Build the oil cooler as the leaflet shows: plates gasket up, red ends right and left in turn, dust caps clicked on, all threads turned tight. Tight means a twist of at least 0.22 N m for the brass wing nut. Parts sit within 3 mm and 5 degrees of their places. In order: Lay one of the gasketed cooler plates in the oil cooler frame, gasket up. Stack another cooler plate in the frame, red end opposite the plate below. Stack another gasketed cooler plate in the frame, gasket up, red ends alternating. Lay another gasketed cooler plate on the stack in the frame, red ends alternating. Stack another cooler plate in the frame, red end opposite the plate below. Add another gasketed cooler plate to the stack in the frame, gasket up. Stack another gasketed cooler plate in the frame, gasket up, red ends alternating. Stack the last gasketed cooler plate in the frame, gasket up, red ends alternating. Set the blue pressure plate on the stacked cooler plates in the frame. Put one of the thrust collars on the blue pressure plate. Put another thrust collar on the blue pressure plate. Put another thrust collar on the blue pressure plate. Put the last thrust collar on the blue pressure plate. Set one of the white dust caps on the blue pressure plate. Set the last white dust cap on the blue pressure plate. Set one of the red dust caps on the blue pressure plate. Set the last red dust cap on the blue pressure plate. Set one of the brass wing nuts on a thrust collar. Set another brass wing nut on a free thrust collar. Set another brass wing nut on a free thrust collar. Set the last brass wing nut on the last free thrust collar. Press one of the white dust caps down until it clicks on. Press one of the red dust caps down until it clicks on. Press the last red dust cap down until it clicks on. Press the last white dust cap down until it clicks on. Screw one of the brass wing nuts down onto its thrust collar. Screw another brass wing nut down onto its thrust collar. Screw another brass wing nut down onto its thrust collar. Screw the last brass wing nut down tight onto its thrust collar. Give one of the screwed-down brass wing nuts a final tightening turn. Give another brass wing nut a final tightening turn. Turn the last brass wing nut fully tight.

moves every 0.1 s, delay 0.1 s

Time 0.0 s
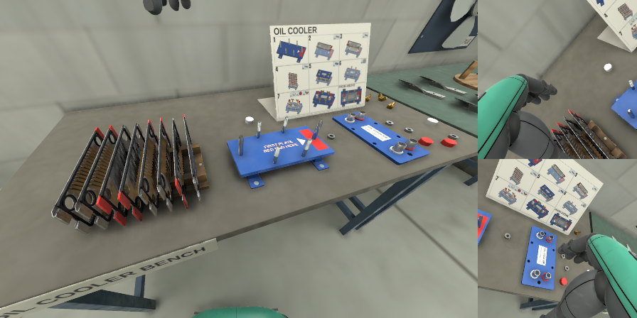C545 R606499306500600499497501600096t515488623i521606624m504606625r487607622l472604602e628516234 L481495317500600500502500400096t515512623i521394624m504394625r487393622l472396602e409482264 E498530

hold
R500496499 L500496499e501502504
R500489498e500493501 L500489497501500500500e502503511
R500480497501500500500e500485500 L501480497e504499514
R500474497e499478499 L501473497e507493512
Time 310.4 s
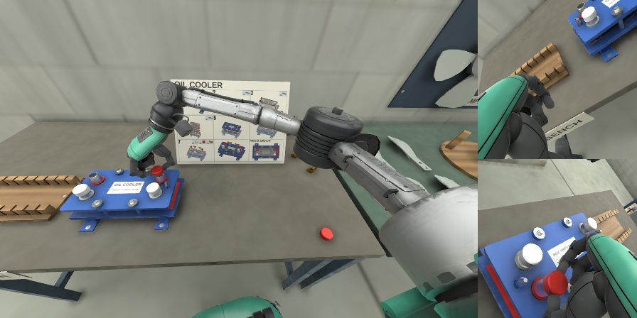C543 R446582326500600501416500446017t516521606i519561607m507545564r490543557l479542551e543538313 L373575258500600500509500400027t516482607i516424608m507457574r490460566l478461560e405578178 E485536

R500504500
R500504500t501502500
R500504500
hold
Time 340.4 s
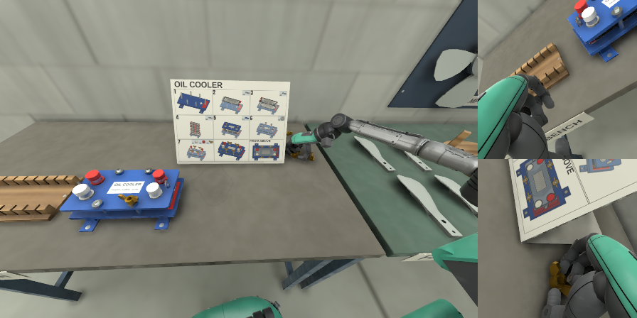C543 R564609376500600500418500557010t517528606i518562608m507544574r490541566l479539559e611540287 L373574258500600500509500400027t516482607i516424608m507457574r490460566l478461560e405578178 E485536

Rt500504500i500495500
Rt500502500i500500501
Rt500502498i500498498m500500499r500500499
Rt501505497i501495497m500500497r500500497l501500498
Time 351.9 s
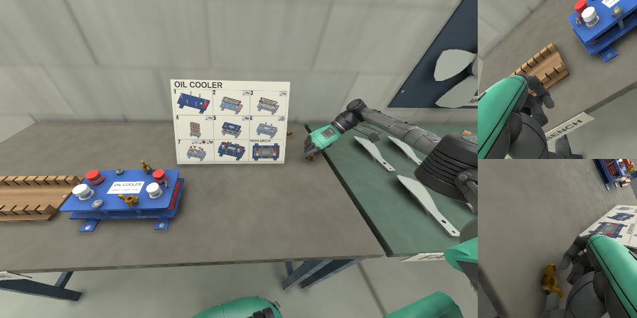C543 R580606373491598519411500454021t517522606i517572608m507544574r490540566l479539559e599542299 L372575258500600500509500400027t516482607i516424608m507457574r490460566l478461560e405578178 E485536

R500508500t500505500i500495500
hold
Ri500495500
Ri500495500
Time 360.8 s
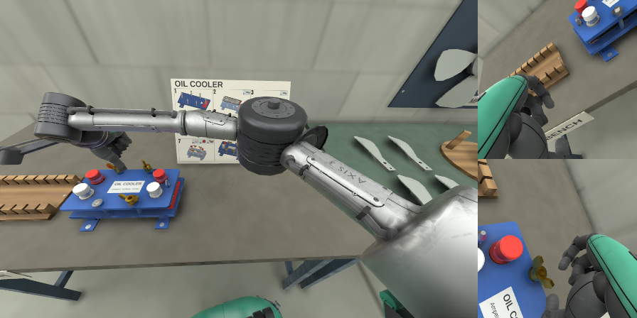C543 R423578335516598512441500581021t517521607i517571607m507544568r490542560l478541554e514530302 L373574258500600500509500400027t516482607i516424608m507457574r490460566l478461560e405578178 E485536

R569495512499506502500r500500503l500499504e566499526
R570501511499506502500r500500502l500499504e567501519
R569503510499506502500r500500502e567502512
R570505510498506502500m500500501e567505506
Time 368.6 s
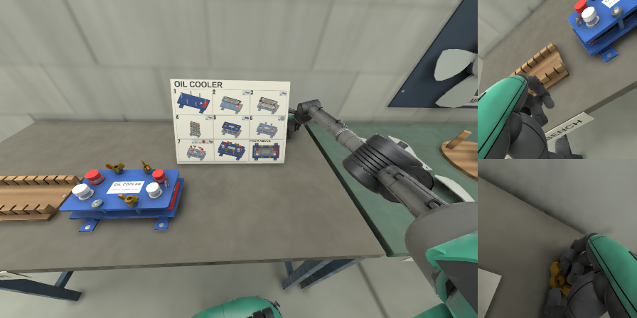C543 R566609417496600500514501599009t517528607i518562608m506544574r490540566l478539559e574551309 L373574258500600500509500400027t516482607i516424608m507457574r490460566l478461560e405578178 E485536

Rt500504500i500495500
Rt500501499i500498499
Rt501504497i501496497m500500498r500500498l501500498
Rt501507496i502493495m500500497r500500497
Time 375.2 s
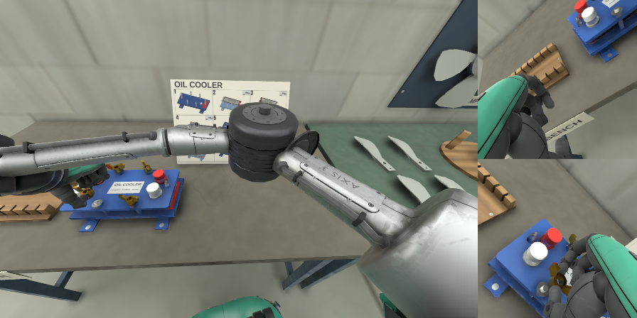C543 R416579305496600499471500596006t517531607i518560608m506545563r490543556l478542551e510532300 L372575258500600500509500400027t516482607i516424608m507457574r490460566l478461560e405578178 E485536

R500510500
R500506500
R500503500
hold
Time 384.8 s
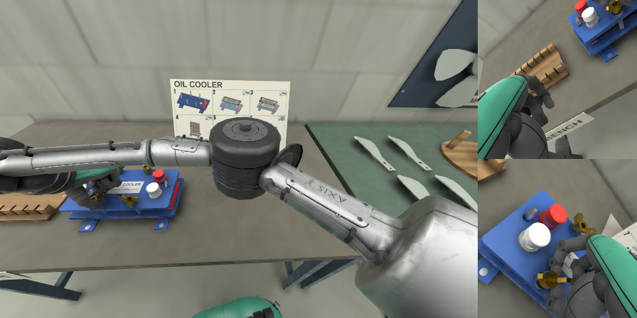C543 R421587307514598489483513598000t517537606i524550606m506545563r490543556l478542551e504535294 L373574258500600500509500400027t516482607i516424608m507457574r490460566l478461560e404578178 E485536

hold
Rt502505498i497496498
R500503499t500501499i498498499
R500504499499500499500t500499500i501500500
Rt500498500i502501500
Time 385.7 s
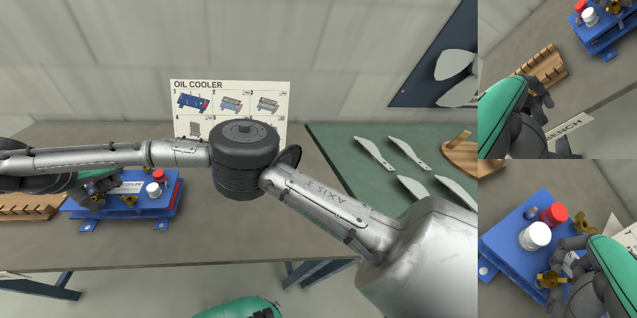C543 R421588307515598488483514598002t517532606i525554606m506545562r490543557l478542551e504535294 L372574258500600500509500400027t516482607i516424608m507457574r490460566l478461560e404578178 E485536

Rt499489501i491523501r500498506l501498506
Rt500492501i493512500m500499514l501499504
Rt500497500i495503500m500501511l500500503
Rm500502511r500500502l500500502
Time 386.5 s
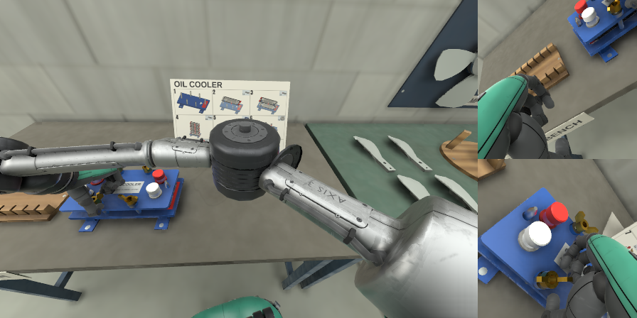C543 R421588307515598488483514598023t517521607i517573607m506545580r490541564l478540558e504535294 L372574258500600500509500400027t516482607i516424608m507457574r490460566l478461560e404578178 E485536

Rm501498501l501500501
Rr500499501
Rm500498500l500499501
Rm500498499
R499500498
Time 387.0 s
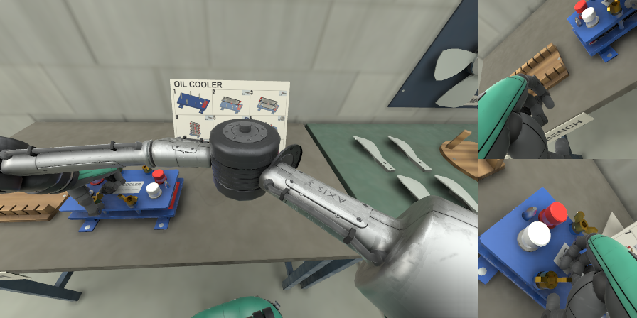C543 R421588307515598488483514598021t517522606i517572607m507544580r490540566l479539560e504535294 L372574258500600500509500400027t516482607i516424608m507457574r490460566l478461560e404578178 E485536

R499497498m500499499
R499493498m500499498
R500490498502499501500
R503489498503498503500m500500495
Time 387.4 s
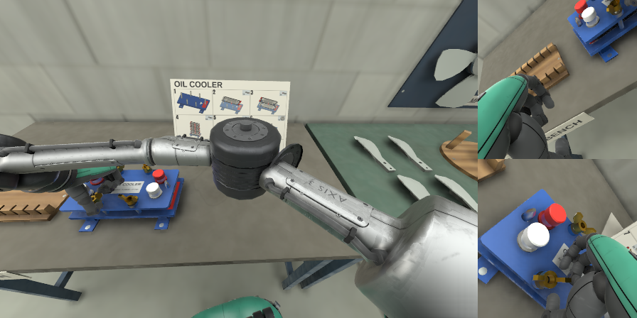C543 R421586307514598489482513598021t517522606i517572607m507543578r490540566l478539560e504534295 L373574258500600500509500400027t516482607i516424608m507457574r490460566l478461560e405578178 E485536

R506487500504496506500
R507486500505495508500
R507485500506494509500
R506487499505495508500e517493513
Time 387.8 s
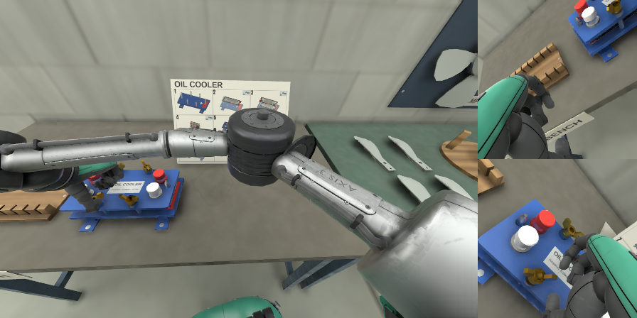C543 R423580307504600497475504597021t517522606i517572607m507543574r490540566l478539560e512533301 L372574258500600500509500400027t516482607i516424608m507457574r490460566l478461560e404578178 E485536

R504493499
R502498500501499501500
R500500500
hold
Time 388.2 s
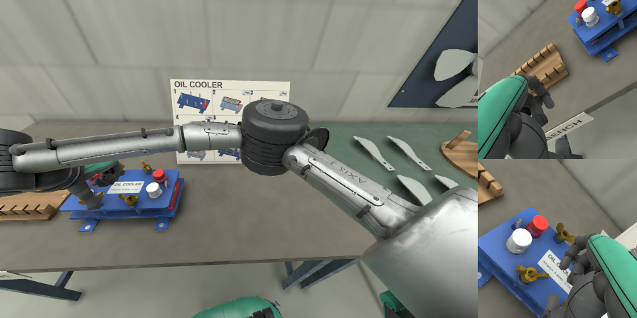C543 R424579307500600500472500596021t517522606i517572607m507543574r490540566l478539560e515531303 L373574258500600500509500400027t516482607i516424608m507457574r490460566l478461560e405578178 E485536

R507498503 L503499505501505499500
R530493512500498500500 L510496518502519498500
R552488521500497500500 L518494532503533496500
R563486526500497500500e564495526 L525494541503539495500
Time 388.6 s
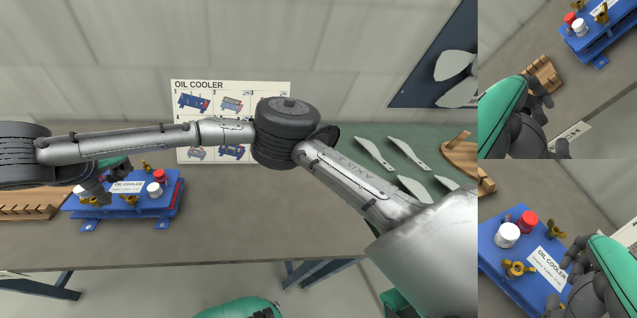C543 R435576311500600500470500595021t517522606i517572607m507543574r490540566l478539560e526531309 L377573266503600502483502401027t516482607i516424608m507457574r490460566l478461560e399575183 E485536

R565487526499497500500e567494520 L529496545504540495500
R564489525499496500500e569496513 L532496549505540496500
R559493522500496499500e564500506 L531495547506536496500
R546497517e550500501 L523495538504524497500
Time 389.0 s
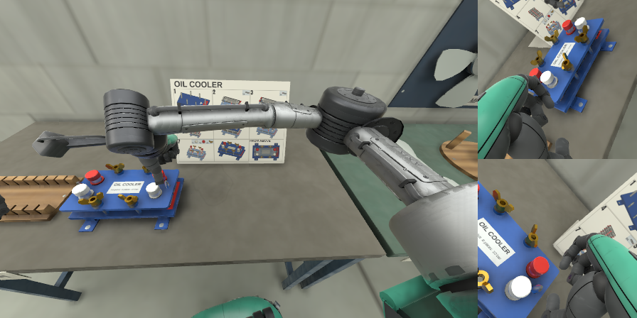C543 R461572321500600500465500594021t517522606i517572607m507543574r490540566l478539560e554530315 L389571285511599503433510426027t516482607i516424608m507457574r490460566l478461560e384562196 E485536

R533500512500498499500 L516496528503514498500e482467518
R526499510 L513496524503510498500e485467514
R525499509500499500500 L512496524503508498500e488471518
R529500511500498500500 L512496525502507499500e494492526
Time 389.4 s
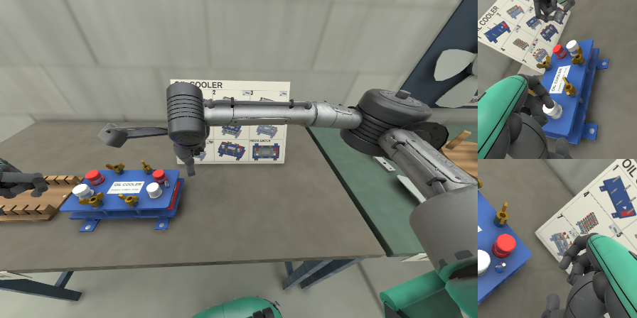C543 R474571326500600500463500593021t517522606i517572607m507543574r490540566l478539560e568530314 L396570296514599504421513440027t516482607i516424608m507457574r490460566l478461560e377548204 E485536

R539500516 L514494530502506499500e502516539
R547500519499498500500 L517493534502505499500e507525547
R548499519499497500500 L515494530501504500500e507516540
R544501516500497500500 L511498522
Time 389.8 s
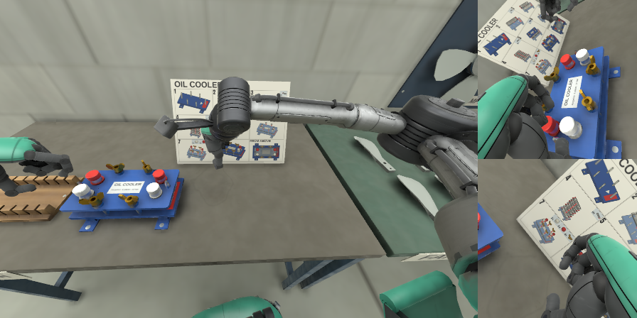C543 R491571333500600500460500592021t517522606i517572607m507543574r490540566l478539560e587531307 L401567309515599504417515446027t516482607i516424608m507457574r490460566l478461560e379555220 E485536

R532504511 L505500511501501501500
R517509506500499499500
R506508502 L499500500
hold
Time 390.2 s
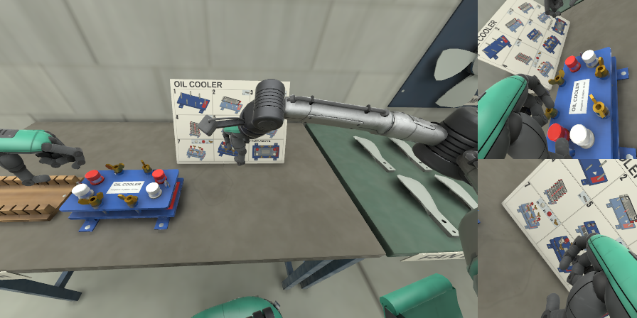C543 R500574336500600500458500591021t517522606i517572607m507543574r490540566l478539560e596532302 L403568312514599505416515447027t516482607i516424608m507457574r490460566l478461560e380556224 E485536

hold
R500500500
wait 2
Lt502499500i500498501
Lt523488504i500485506m499500511r500501503
Lt544469499i501466508m497480541r499495528l501501509
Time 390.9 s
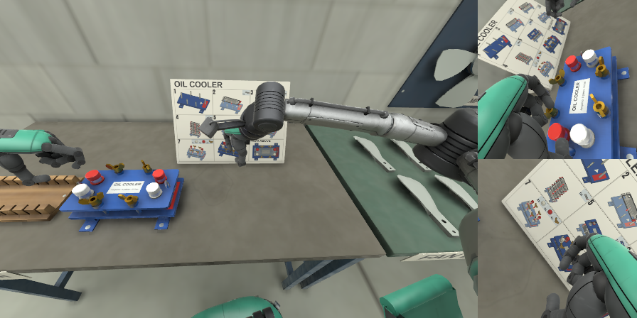C543 R500574336500600500458500591021t517522606i517572607m507543574r490540566l478539560e596533302 L403568312515599505416515447027t517482607i516423609m507457574r490460566l478461560e380556224 E485536

Lt550449486i507446495m497430549r495459553l494483537
Lt531438471i507449483m498397520r491407536l484442541
Lt500440466i509468482m500413492r490402504l479419516
Lt487460475m501457480r498433479l485435493
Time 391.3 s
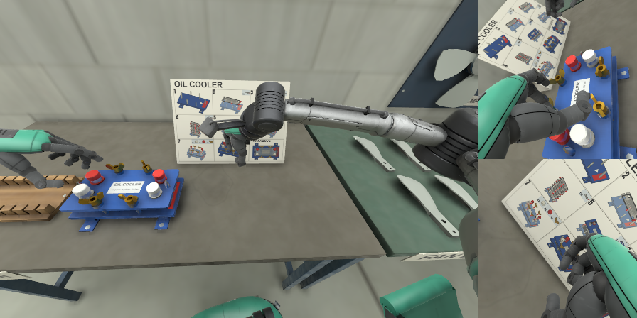C543 R500574336500600500458500591021t517522606i517572607m507543574r490540566l478539560e596533302 L403568312515599505416515447041t572426591i522364604m503375623r483399621l469430604e380556224 E485536

Lt490482487i503499499m501491493r501481488l495468483
Lt495502503i496517516m500514509l500491492
Lt495519513i491548529m500558517r502534519l502512508
Lt485533515i492580526m501594490r505581507l509554514
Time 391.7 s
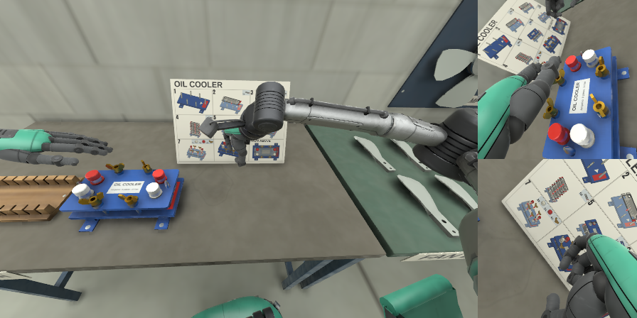C543 R500574336500600500458500591021t517522606i517572607m507543574r490540566l478539560e596533302 L403568312515599505416515447021t560400576i523366607m504361615r482361603l460380588e380556224 E485536

Lt473543507i496573512m502584457r507594468l516578488
Lt469540495i499545500m502546451r506565448l515564463
Lt477528493i501521496m501512471r503522456l511528460
Lt488512495i500508498m501502491l505505481
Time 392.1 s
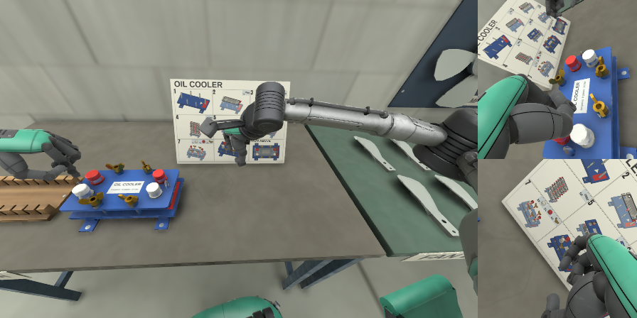C543 R500574336500600500458500591021t517522606i517572607m507543574r490540566l478539560e596533302 L403568312515599505416515447000t530446585i517445627m506456580r490460575l476460573e380556224 E485536

Lt497504498i501506498m500500497l501501494
L500503499t498502499i500502499m500500498l501500496
L500512499500500499500i500502500
L500519499t498502499i500502500
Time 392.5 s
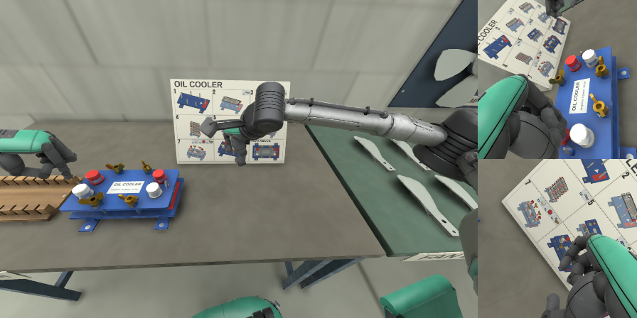C543 R500574336500600500458500591021t517522606i517572607m507543574r490540566l478539560e596532302 L403569312515599505416515447000t523454581i517452624m506456575r490460566l478462561e380556223 E485536

L500517499i500501500
L500512499
L500508499
L500506500
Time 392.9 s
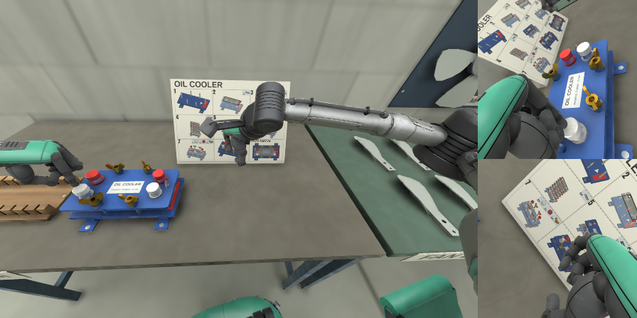C543 R500574336500600500458500591021t517522606i517572607m507543574r490540566l478539560e596533302 L403575312516599505417516447000t521456580i517452625m506457574r490460566l478461560e380558221 E485536

L500506500
L500507500
L500509499
L500511500
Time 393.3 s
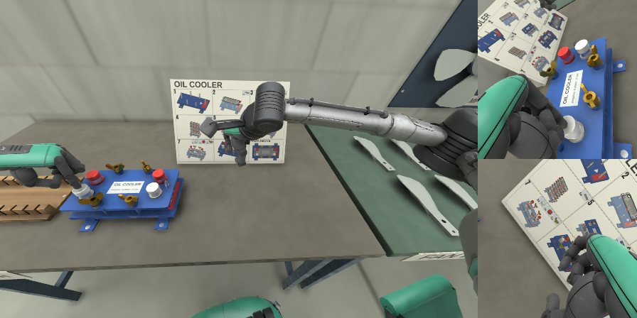C543 R500574336500600500458500591021t517522606i517572607m507543574r490540566l478539560e595533302 L403576312516599505417516447000t521456580i517452624m506457574r490460566l478461560e380559221 E485536

hold
R499500501
Li500498501
hold
L499507499
L499501499
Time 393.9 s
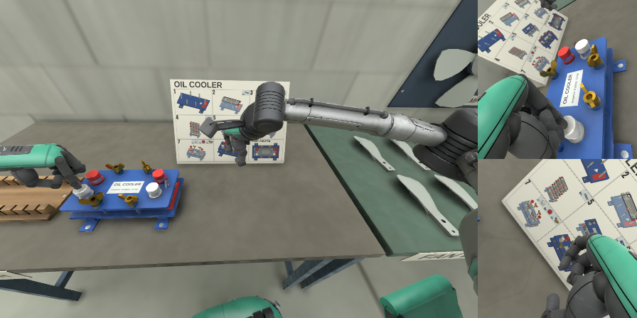C543 R500574336500600500458500591021t517522606i517572607m507543574r490540566l478539560e595533302 L402577312516599506417516447000t521456580i518453624m506457574r490460566l478461560e380559221 E485536

L499494504i499498501
L499488517
L500487526i500499500
L500492527i500501500
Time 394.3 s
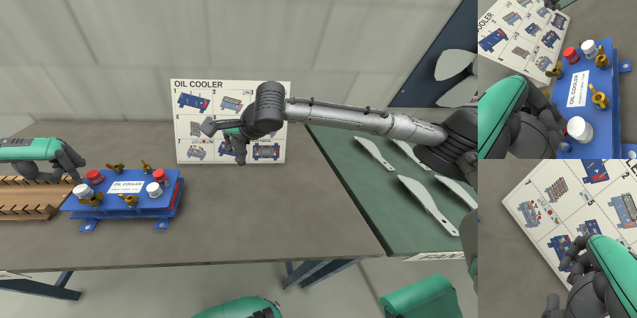C543 R501574336500600500458500591021t517522606i517572607m507543574r490540566l478539560e596532302 L402573318516599505417516447000t521456580i517451625m506457574r490460566l478461560e382559229 E485536

L500499522
L499504512
L499507504
L500509500
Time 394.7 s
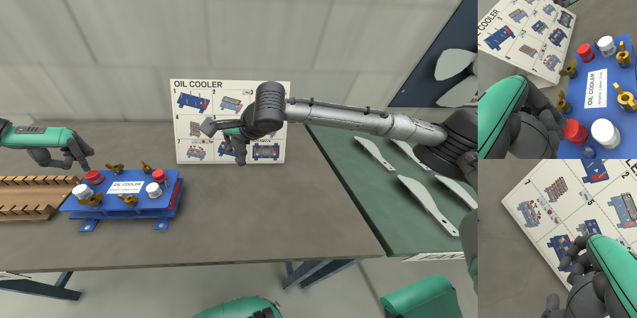C543 R500574336500600500458500591021t517522606i517572607m507543574r490540566l478539560e596532302 L402574323516599504417516447000t521456580i517452625m506457574r490460566l478461560e384559235 E485536

L501508500
L500507500
L500507500
L500509499
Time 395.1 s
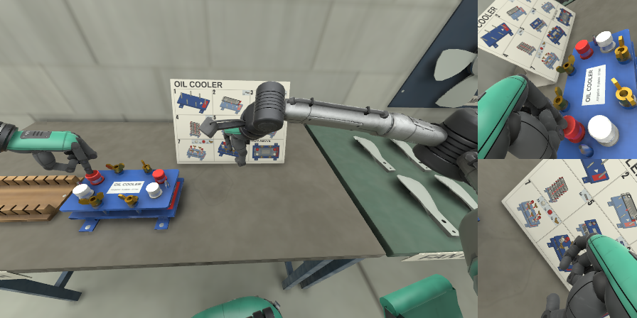C543 R500574336500600500458500591021t517522606i517572607m507543574r490540566l478539560e595533302 L402576324516599505417516447000t521456580i517453624m506457574r490460566l478461560e384560234 E485536

L499511500
hold
hold
L499503499i500498501
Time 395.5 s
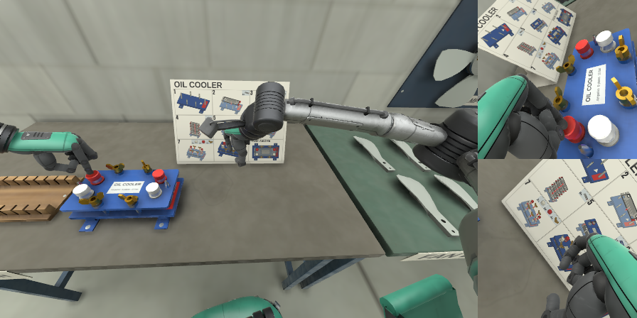C543 R500574336500600500458500591021t517522606i517572607m507543574r490540566l478539560e595533302 L402577324516599506417517447000t521456580i517454624m506457574r490460566l478461560e384561235 E485536

L504496500
L525491501i500498501
L548488502i500499500
L561490502
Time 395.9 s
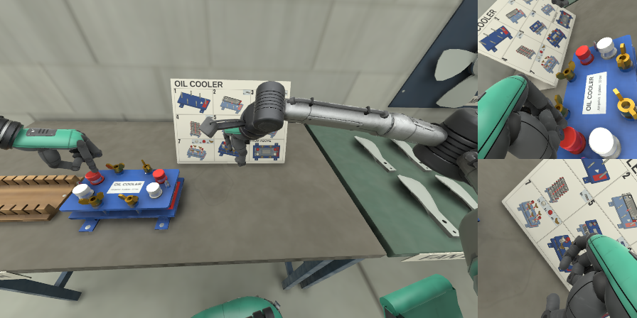C543 R501574336501600500458501591021t517522606i517572607m507543574r490540566l478539560e596532302 L412574324516599505417516447000t521456580i517452625m506457574r490460566l478461560e385561235 E485536

L562493502i500501500e506505509
L557497502i500502500
L550499502i500501500
L542499501500500499500
